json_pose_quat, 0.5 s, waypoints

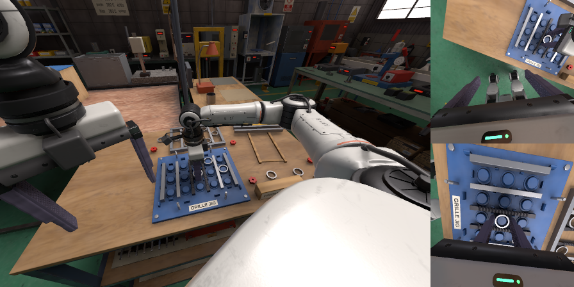R 459 -266 881, 0 0 -100, 87 -50 0, 45. L 372 -22 1093, 0 0 -100, 0 -100 0, 128. Base. Head -43 39. Camera 132 -59 1344, 57 -53 -63, -68 -73 0
{"right": {"position": [0.459, -0.266, 0.881], "rotation": [0.001, 0.866, 0.500, 0.001], "gripper": 0.045}, "left": {"position": [0.372, -0.022, 1.093], "rotation": [0.000, -1.000, 0.000, 0.000], "gripper": 0.128}, "base": [0.000, 0.000, 0.000], "head": [-0.754, 0.684]}

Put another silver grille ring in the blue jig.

{"right": {"position": [0.459, -0.266, 0.884], "rotation": [0.002, 0.866, 0.500, 0.000], "gripper": 0.044}}
